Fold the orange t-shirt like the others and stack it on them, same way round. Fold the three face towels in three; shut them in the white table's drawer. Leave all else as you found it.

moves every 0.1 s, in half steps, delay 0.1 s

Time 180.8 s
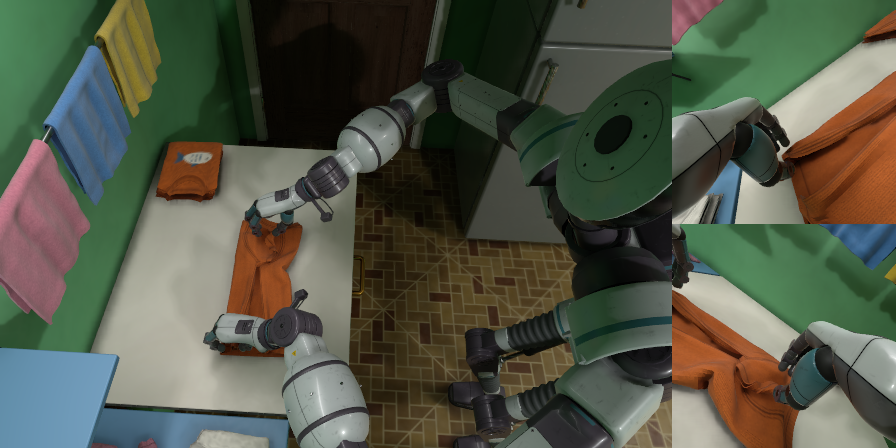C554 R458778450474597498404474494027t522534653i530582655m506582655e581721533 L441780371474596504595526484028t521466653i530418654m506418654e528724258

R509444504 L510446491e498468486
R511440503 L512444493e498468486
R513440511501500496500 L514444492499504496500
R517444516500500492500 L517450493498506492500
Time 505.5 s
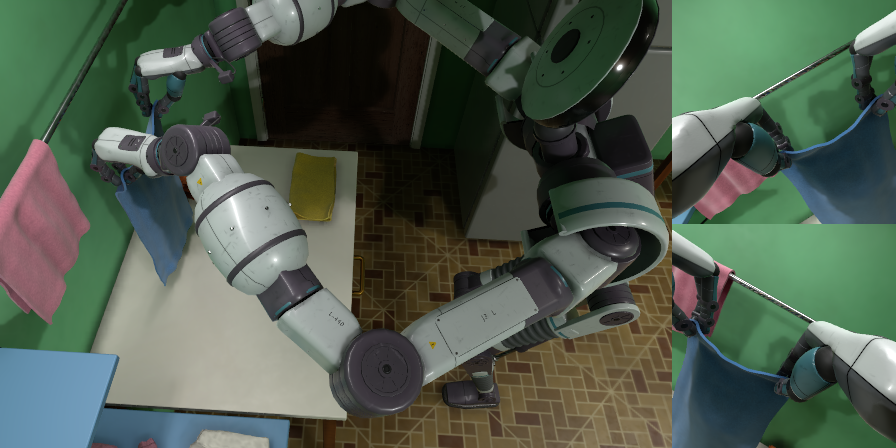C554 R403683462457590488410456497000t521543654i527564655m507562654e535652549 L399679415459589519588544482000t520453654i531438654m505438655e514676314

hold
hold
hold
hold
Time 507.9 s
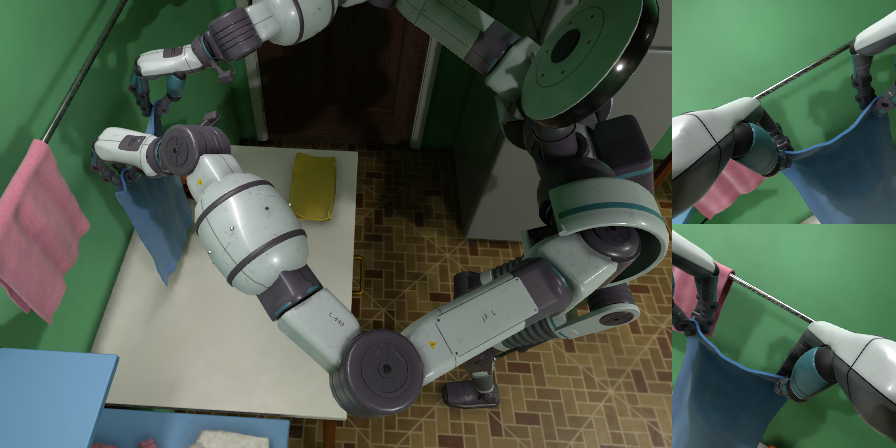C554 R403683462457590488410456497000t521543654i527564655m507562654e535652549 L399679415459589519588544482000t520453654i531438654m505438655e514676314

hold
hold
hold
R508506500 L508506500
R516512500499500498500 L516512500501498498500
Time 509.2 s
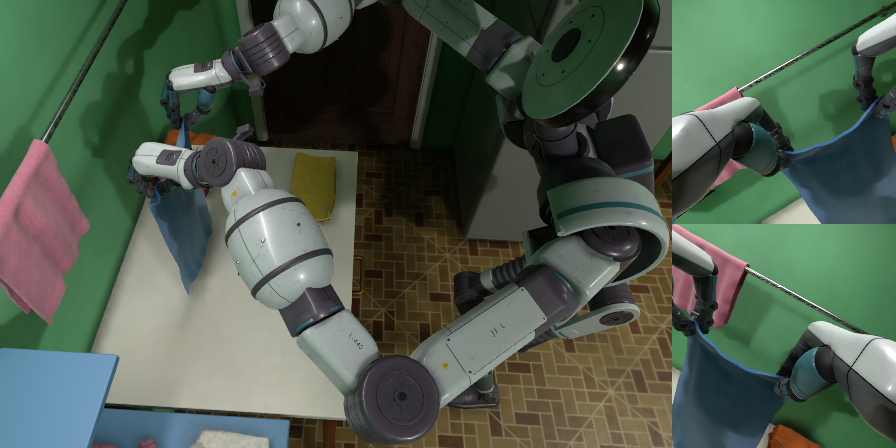C554 R420692461459590487409459498000t521543654i527564655m507562654e541655557 L416688414461590519589542483000t520453654i531438654m505438655e520680304

R547516496501500496500e517500518 L547518496501500496500
R547520496e515504517 L547518496500500494500
R545520496500500494500e515504517 L547520496
R545524496e514502515 L545520498498502494500
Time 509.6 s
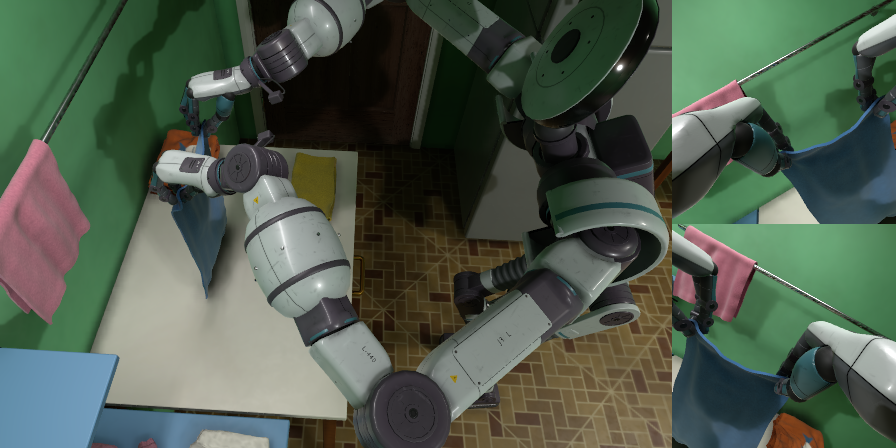C554 R430696460461591487408461498000t521543654i527564655m507562654e545656561 L426692413463591519590540483000t520453654i531438654m505438655e523681299

R544524494498500494500 L543522499498502494500
R542524495500500494500 L542522495498500492500
R543524497500500492500 L542524495500500492500e514498484
R543526497500500492500 L543524497500500492500
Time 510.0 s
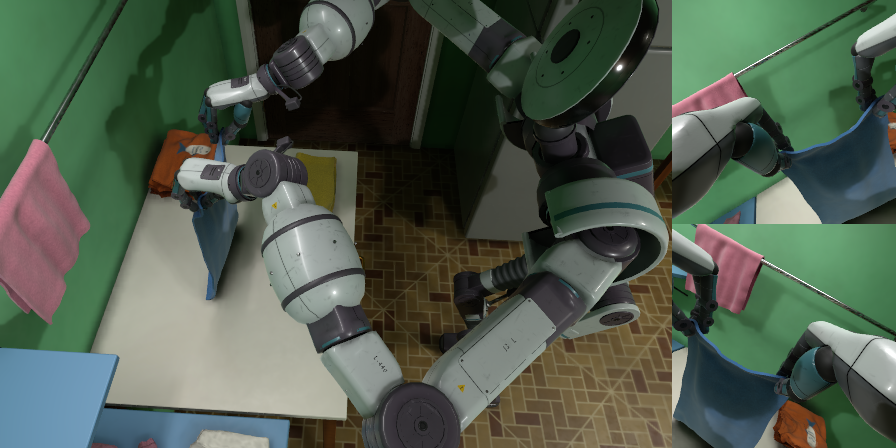C554 R439701459465593487407464498000t521543654i527564655m507562654e547657564 L435697412467593519592536483000t520453654i531438654m505438655e526682295

R541528497500500492500 L543526497498500492500
R540530495500500492500 L541530497498500492500
R538528496500500492500e508504508 L539530498500500492500
R538530496500500492500e508504508 L538532496500500492500
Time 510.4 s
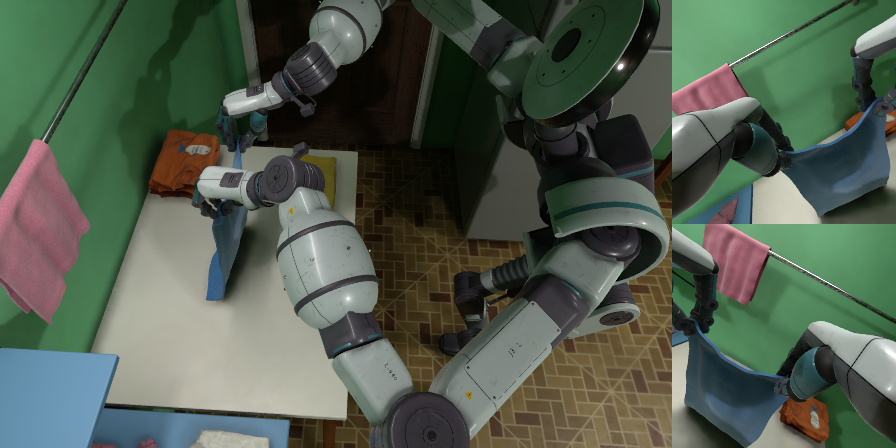C554 R448707458469594487405469498000t521543654i527564655m507562654e549658566 L444703412472594518593531482000t520453654i531438654m505438655e529684292

R538532496498500494500e508506508 L538532496500500494500
R538532496498500494500 L538530496498500494500
R536534497500500492500 L538532496498500492500
R534536497500500492500 L537534498500500492500e511502489
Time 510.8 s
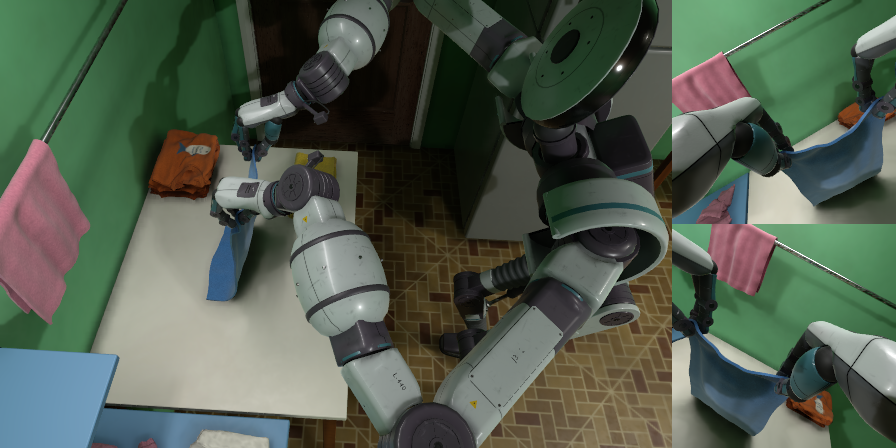C554 R455713457473595486404472499000t521543654i527564655m507562654e551659568 L451709411475595518594528482000t520453654i531438654m505438655e531686290

R534536497500500492500 L534536497500500492500
R534536497500500492500 L534534497498500492500
R534536497500500492500 L536536497500500492500
R534534497500498492500 L534534497500500492500
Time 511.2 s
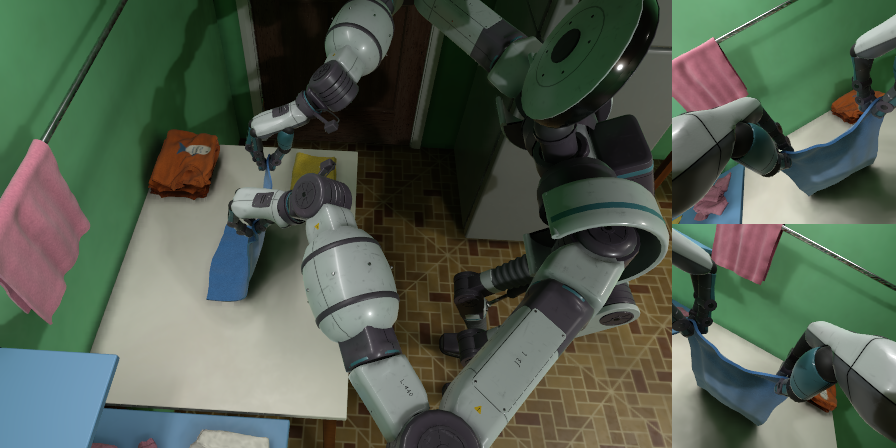C554 R464721457479597486402478499000t521543654i527564655m507562654e552663570 L459717410481597517596522483000t520453654i531438654m505438655e534688287

R534536497500498492500e506506507 L534534497498502492500
R534536497500500492500e503504503 L534534497498500492500
R534534497500502492500e501508502 L536534497499500490500
R534534497500500492500e504510507 L534534497499500490500
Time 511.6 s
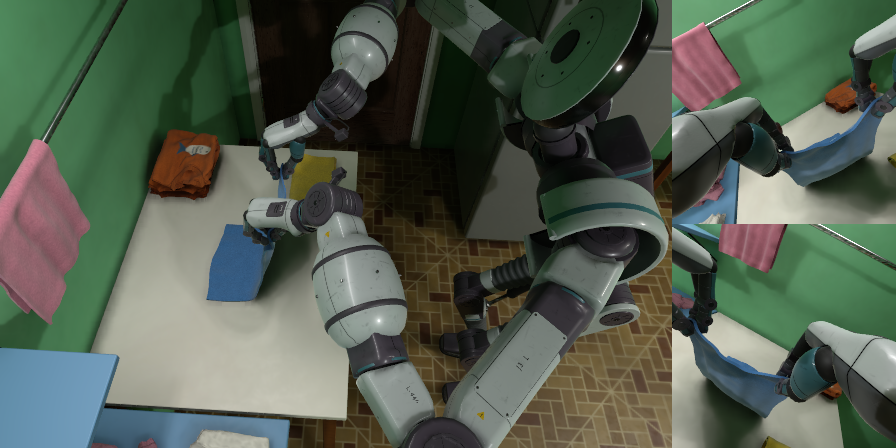C554 R471729456484598486401483499000t521543654i527564655m507562654e553665571 L467724410486598517597517482000t520453654i531438654m505438655e536690286

R534536497500500492500e504510507 L534536497499500490500
R534536497499500490500 L535536499500500492500e509506494
R534534497499500490500 L534534497500500492500
R534532497500500492500 L534532497500500492500
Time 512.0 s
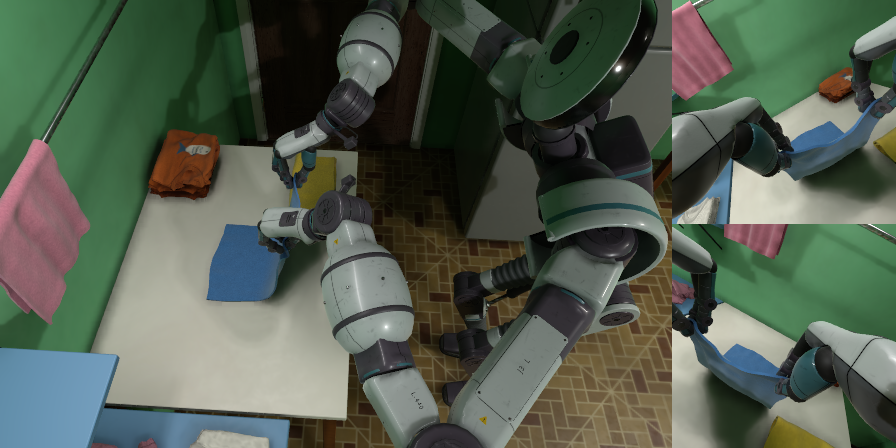C554 R478735456489598485401489499000t521543654i527564655m507562654e553666571 L474731409491598517598512482000t520453654i531438654m505438655e537692284

R536540497499500490500 L536538497497500490500
R532536496499500490500 L534536497497500490500
R532536498499500490500 L534536497499500488500
R534536497499500490500 L534536497499500488500
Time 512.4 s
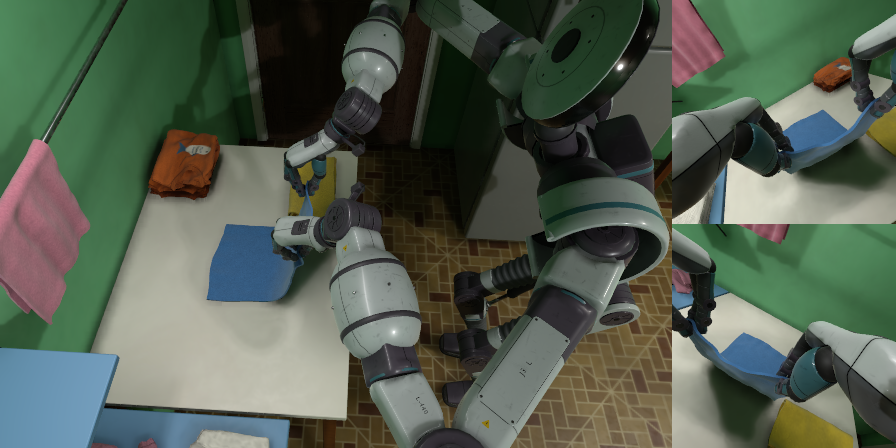C554 R487744455497599484400496499000t521543654i527564655m507562654e553670572 L482740408499599516598504482000t520453654i531438654m505438655e539695283

R534536497499500490500 L532534498499500490500
R532536498499500490500 L532534498499502490500
R531536498499500490500e500510500 L532534498499502490500e507504494
R528532497499500490500e498506501 L528532497500500492500
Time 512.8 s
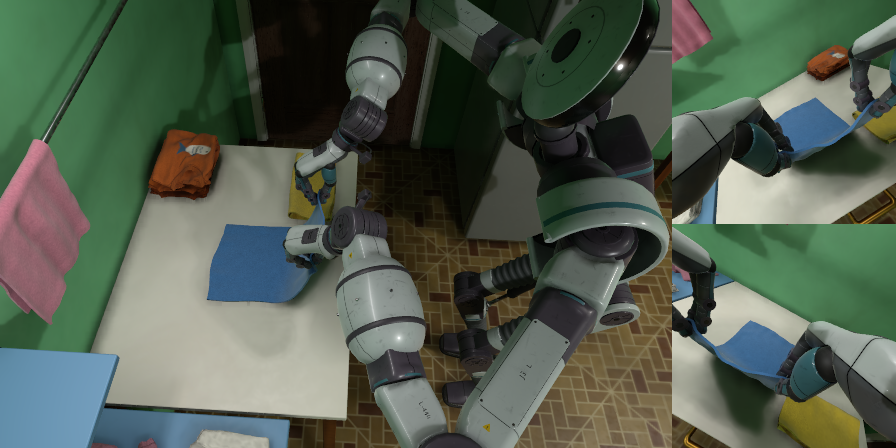C554 R494751454503599484400503499000t521543654i527564655m507562654e553673573 L490747408506599515598497482000t520453654i531438654m505438655e541697282

R522524496e498508501 L522524496500498492500
R516518498498500494500e501504502 L516518498498500494500
R508510500e500500500 L510510499
Re499502498
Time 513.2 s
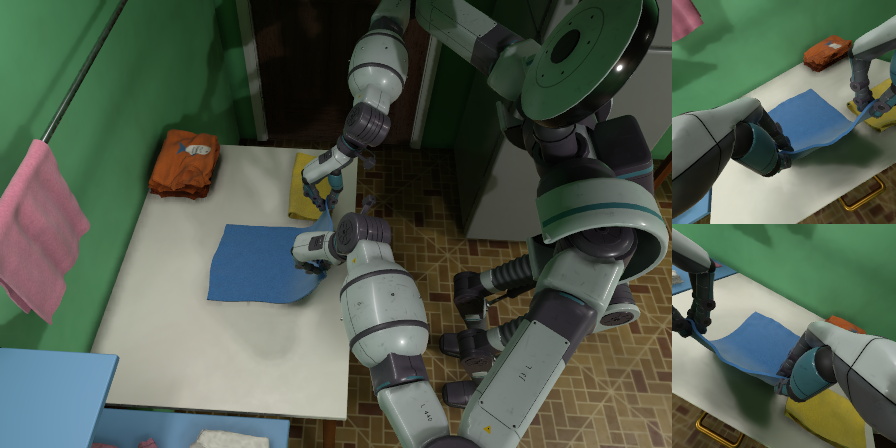C554 R498755454507598483400507499000t521543654i527564655m507562654e553674573 L493751407509598515598493482000t520453654i531438654m505438655e542698281

R500500500
hold
hold
hold
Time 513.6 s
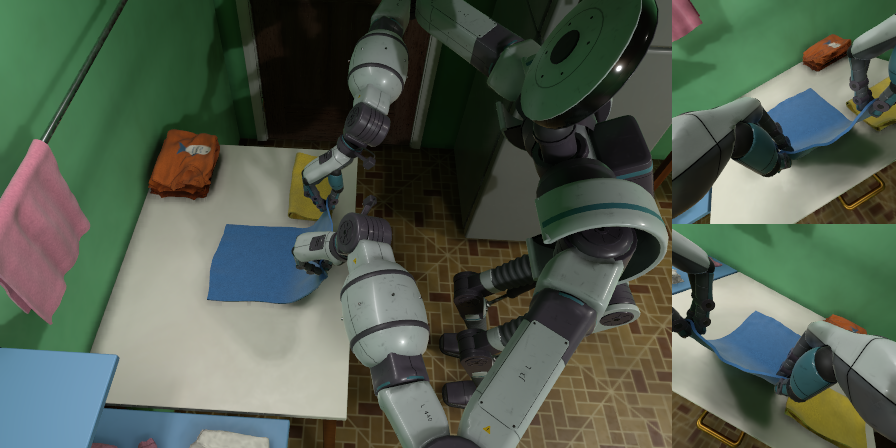C554 R498755454508598483400507499000t521543654i527564655m507562654e553675573 L493751407509598515598493482000t520453654i531438654m505438655e542698281

hold
hold
hold
hold
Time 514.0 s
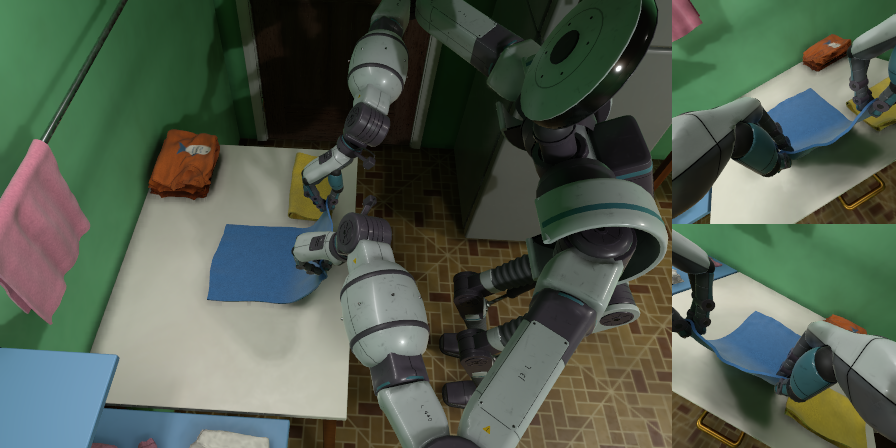C554 R498755454508598483400507499000t521543654i527564655m507562654e553675573 L493751407509598515598493482000t520453654i531438654m505438655e541698281

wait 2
R496504501501498498500 L494506502501500496500
R492508500501498496500 L488514501500500494500
R486514502500500492500 L481520499499500490500
R480518501499500490500 L475524498499500488500
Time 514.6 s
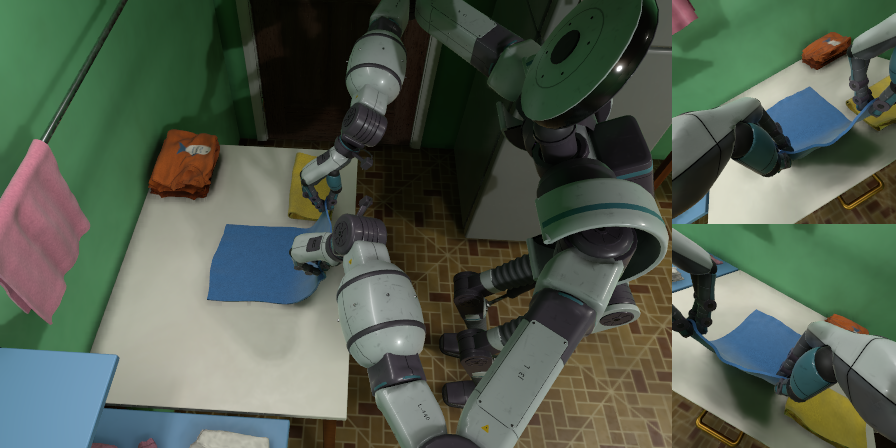C554 R496757454511598483401511498000t521543654i527564655m507562654e552675572 L491754408514598515598489482000t520453654i531438654m505438655e540699282

R474520503499500488500 L469526500499500488500
R470522504499500488500 L468526502501500487500
R466522505499500490500e486500487 L466524503501500489500e484502517
R464520503500500492500e484498488 L461522502500500492500
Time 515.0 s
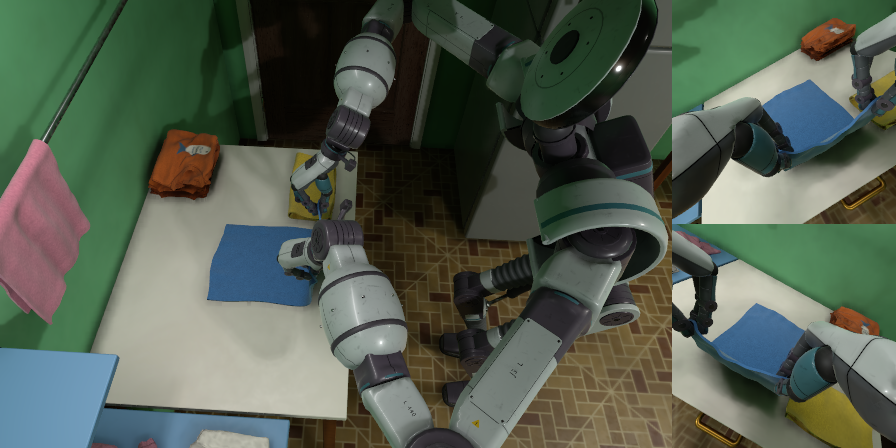C554 R491762455519597483402519498000t521543654i527563655m507562654e549676570 L485759408523596514596480481000t520453654i531438654m505438655e537700285

R461518502498500492500e484502486 L461520502498500492500
R462520504498500492500 L464520503500500492500
R462520504498500492500 L464520503500500492500
R464520503500500492500 L464520503500500494500
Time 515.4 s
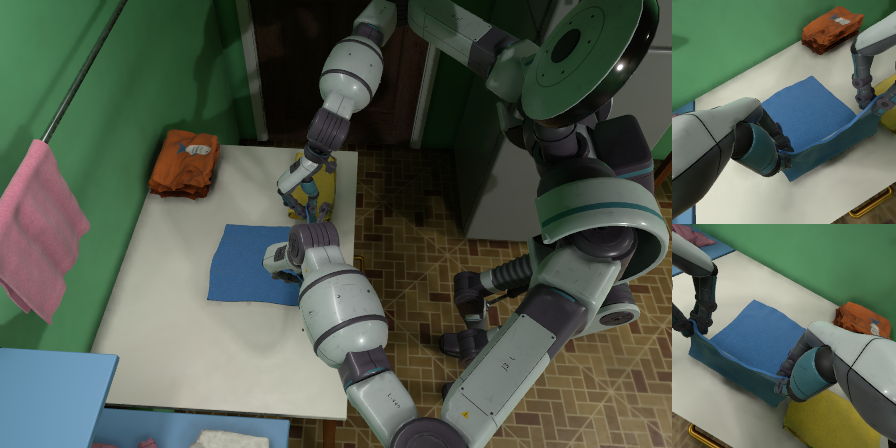C554 R483766455525595482403525497000t521543654i527563655m507562654e546677567 L477763408529595514595474482000t520453654i531438654m505438655e533701289

R464522503500500494500 L466522503498500494500
R466524503500500494500 L467526501498498492500
R468528502498500494500e480508480 L468528502500500492500
R468530502498500492500 L468530502500500494500
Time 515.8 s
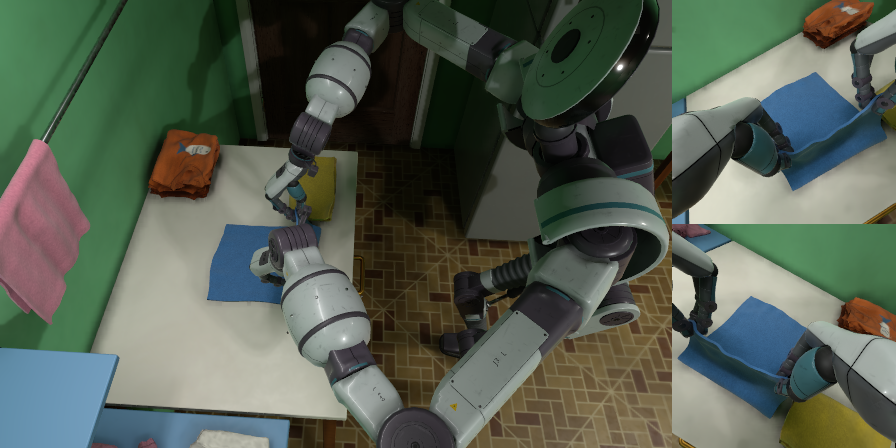C554 R476771456530594482405530497000t521543654i527563655m507562654e541679563 L471768409534593513593468482000t520453654i531438654m505438655e530704293

R470530504498500492500 L469530502498500494500
R472532503500500494500 L472532503498500494500e483504521
R474534505500502494500 L476534502500500494500e486508518
R476534502498502494500 L478536502500500494500
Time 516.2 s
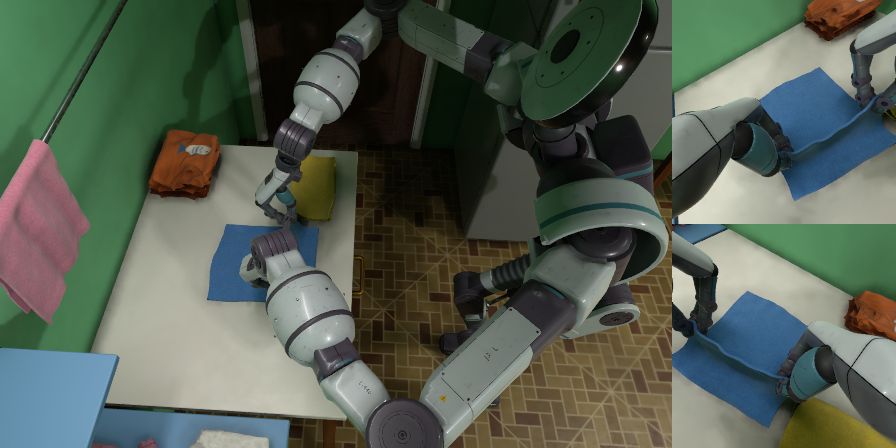C554 R470778456536592482407536497000t521543654i527563655m507562654e538682559 L465775410539591513591464482000t520453654i531438654m505438655e526706298

R480534501498500494500 L482534501500498494500
R484532500499500496500 L484532500498500494500
R488526501501500496500 L488526501499500496500
R492520502 L492520502
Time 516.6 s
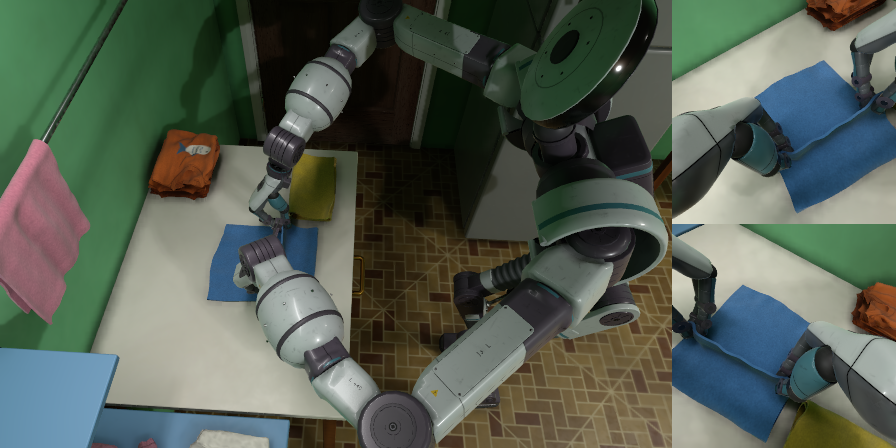C554 R467784457540590481408540497000t521543654i527563655m507562654e535687556 L461782410543589512590459482000t519453654i531438654m505438655e524709301

R496510501 L496510501
L500504500500500500500
hold
hold
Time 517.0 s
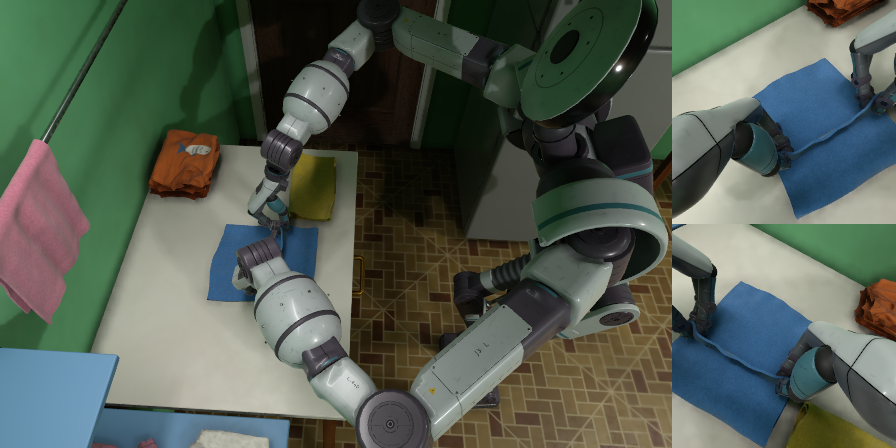C554 R466786457540590481408540497000t521543654i527563655m507562654e535687556 L461783410543589512590459482000t519453654i531438654m505438655e524710302

hold
Rt504532488m500492496 Lt505471489i497515493
Rt503523492i502489495m499499498 Lt504481493i498507496m501503497
Rt501504497i502507499m499512500 Lt503500498i499490500m501488500
Rt500491499i502517501m500520501 L498500499t504514500i501483501m501485500
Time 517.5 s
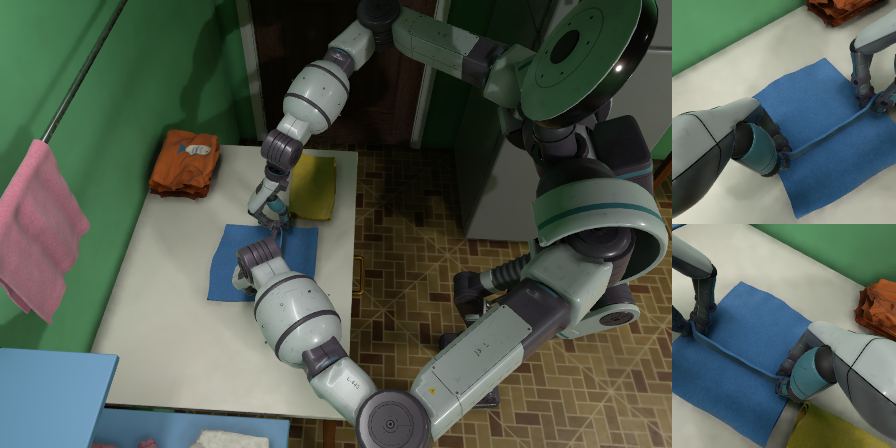C554 R466786457540590481408540497000t521543654i529564655m506564654e535687556 L461783410543589512590459482000t518453653i529436654m505436655e524710302

Rt500487499i500518500m500518500 Lt503517500i500485499m501481500
Ri500516500m500512501 L500500500t501515501i500485500
Rt500495500i500506499m500504500 Lt500505500i500493500m500494499
Lm500499500
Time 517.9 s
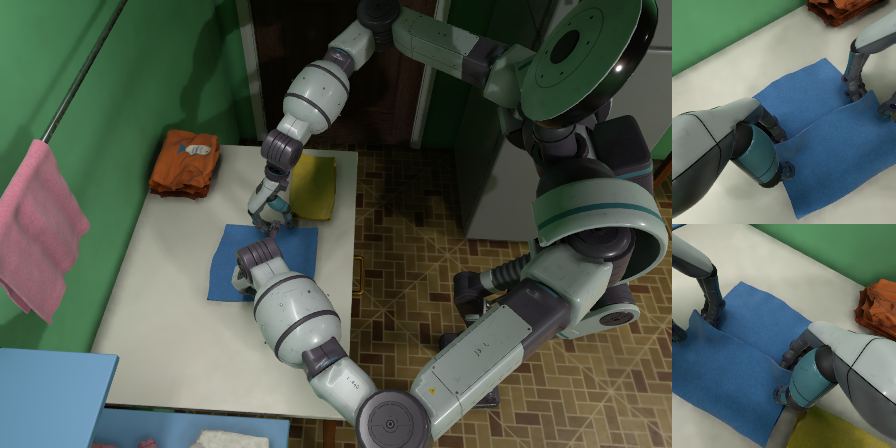C554 R466786457540590481408540497031t521532653i530584655m506584654e535687556 L461783410543589512590459482031t521468653i530417654m506416655e524710302

hold
R498500501 L498500501
Re497494497
R498500499 L498500501
R498500499 L498500501
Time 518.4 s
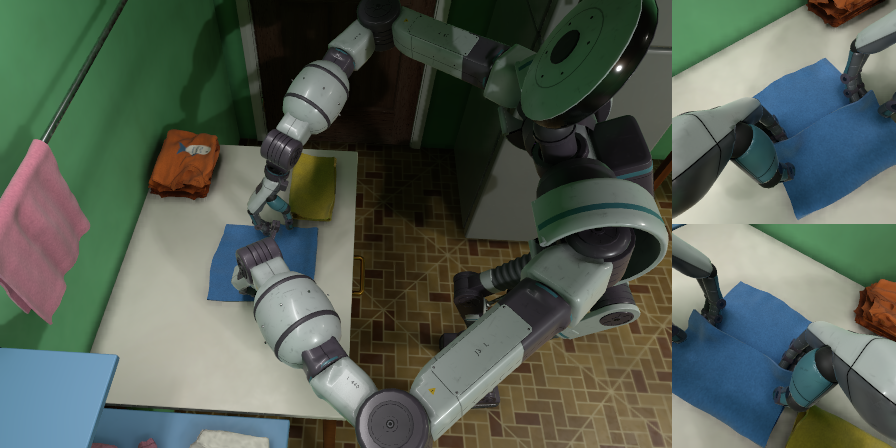C554 R466786457540590481408540497032t521532653i530584654m506584654e534686555 L461783410543589512590459482032t521468653i530416654m506416655e524710302

R498500501
L498500501
hold
hold
hold
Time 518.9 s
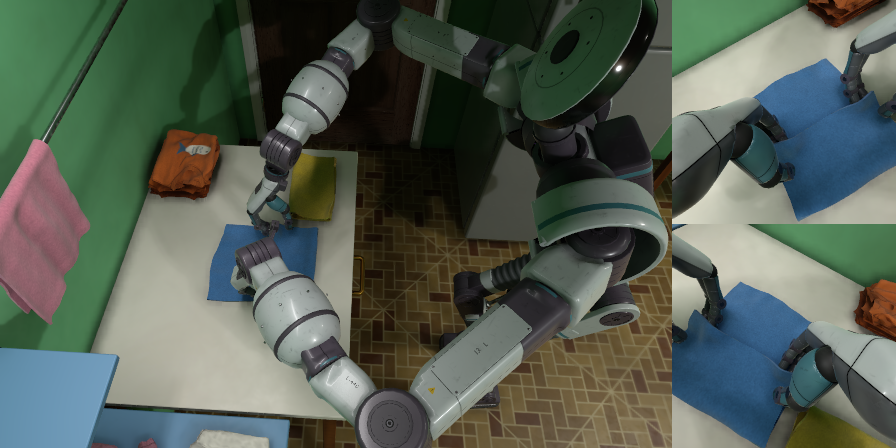C554 R466786457540590481408540497032t521532653i530584654m506584654e534687555 L460783410543589512590459482032t521468653i530416654m506416655e524710302

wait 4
R498500501501500504500 L496500501499500504500
R494500500503498510500 L492500502499502511500
R487502499505498517500 L486500502499502519500
R482502501506498521500 L482502501498504523500e504492493
R473502501507496525500 L476502502497504526500e501494498
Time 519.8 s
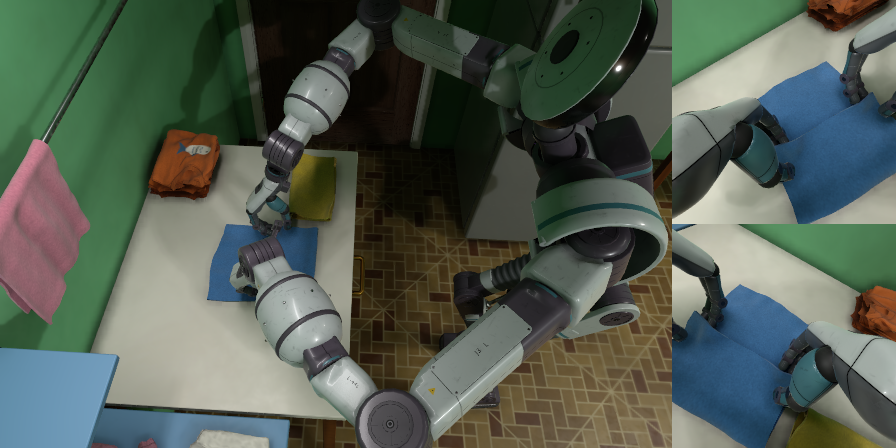C554 R464786457534593483406534497032t521532653i530584654m506584654e535686556 L458783410537592511592466482032t521468653i530416654m506416655e524710301

R468502502507496527500 L468500504495504528500
R466502503509496525500 L466500505495504526500
R464500503508496523500 L464500503496504524500
R461496502507496519500e491500488 L462498504495502520500
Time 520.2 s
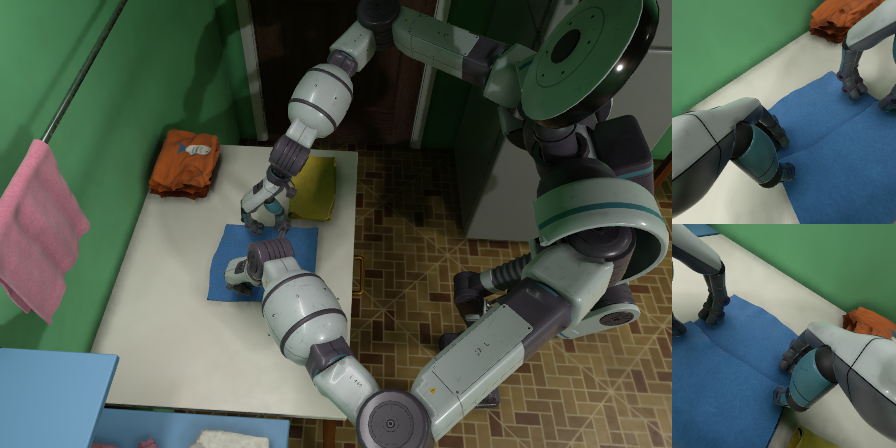C554 R456786458515598490401515496032t521532653i530584654m506584654e534687555 L450783411517598507597485479032t521468653i530416654m506416655e524710302

R461498502507498517500e491498488 L460498505496502518500
R460496505506500513500 L460496505498502515500
R460498505503500510500 L459498503501500510500
R460494505500500508500 L459496503500500508500
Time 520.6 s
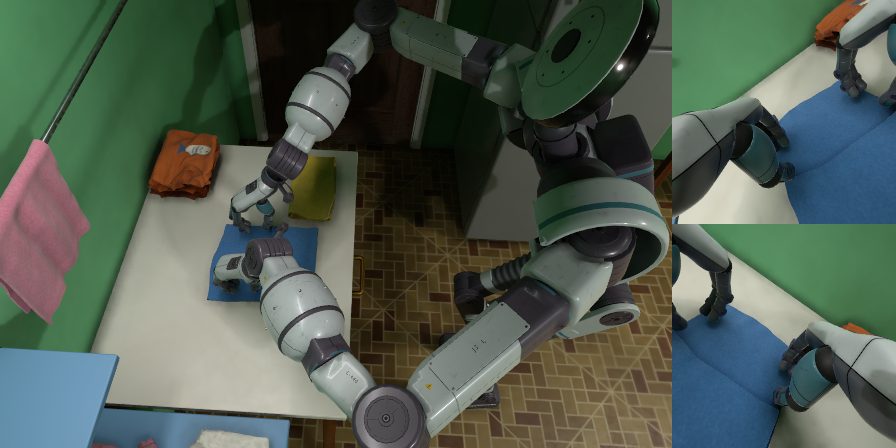C554 R448786458506600494400506495032t521532653i530584654m506584654e533687553 L442783411507600505597495478032t521468653i530416654m506416655e523710304

R460494505 L457494503
R462494504501500504500 L459494503501500504500e486492516
R460494505501500504500e491496488 L459494503501500504500
R460494505501500504500e487496483 L459496503501500504500
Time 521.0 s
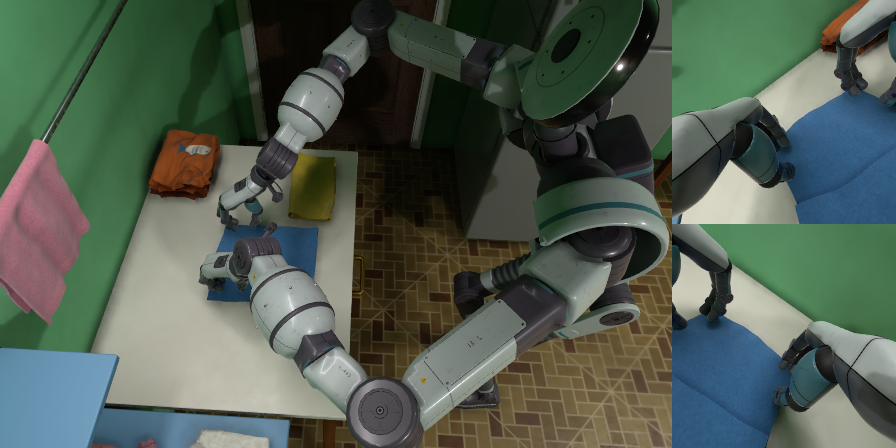C554 R440785459502600494400502495032t521532653i530584654m506584654e531688551 L433782412503600505598498478032t521468653i530416654m506416655e521710307

R460496505e490498486 L457498503501500504500
R466508503e490506484 L464508503
R472520503501500502500e490512484 L471518501
R478518502 L478518502
